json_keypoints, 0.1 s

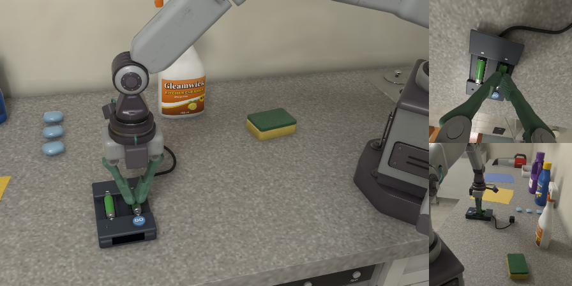R 404 345 48, 1 0 -100, -70 -71 -1, 0. Camera 38 801 547, 37 -74 -56, -88 -48 6
{"arm": {"points": [402.6, 344.6, 167.7, 411.1, 351.6, 47.8, 397.0, 337.4, 47.6]}}

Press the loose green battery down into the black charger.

{"arm": {"points": [402.9, 345.2, 163.3, 411.6, 352.1, 43.4, 397.4, 337.8, 43.3]}}
